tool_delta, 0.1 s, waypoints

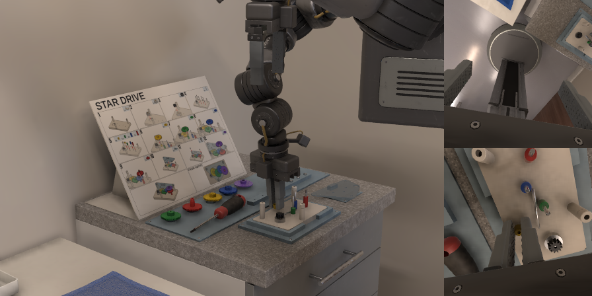R 124 554 1415, 7 100 7, 71 -1 -70, 10. L 79 199 1130, 0 100 0, 37 0 93, 110. Camera 593, 0 29 96, 100 0 0

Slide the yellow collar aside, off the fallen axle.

R513494509500490498510 L499501500500500500500
